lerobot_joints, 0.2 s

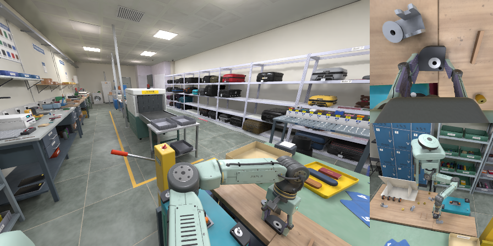R joints -50 101 86 101 -102 -92 -28, 730 -10 19, 0 0 -100, -40 -92 0, 57. Torso joints 619. Base. Head 37 17. Camera 230 57 534, 76 58 -29, 61 -80 0
{"j1.pos": -50.4, "j2.pos": 101.0, "j3.pos": 86.1, "j4.pos": 101.2, "j5.pos": -101.6, "j6.pos": -91.6, "j7.pos": -27.9, "grip.pos": 48, "t1.pos": 618.5, "forward.pos": 0.0, "left.pos": 0.0, "turn_left.pos": 0.0, "pan.pos": 37.2, "tilt.pos": 16.8}

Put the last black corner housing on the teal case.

{"j1.pos": -50.9, "j2.pos": 101.7, "j3.pos": 84.8, "j4.pos": 100.8, "j5.pos": -102.5, "j6.pos": -92.8, "j7.pos": -27.3, "grip.pos": 37, "t1.pos": 618.6, "forward.pos": 0.1, "left.pos": 0.0, "turn_left.pos": 0.0, "pan.pos": 37.2, "tilt.pos": 16.8}
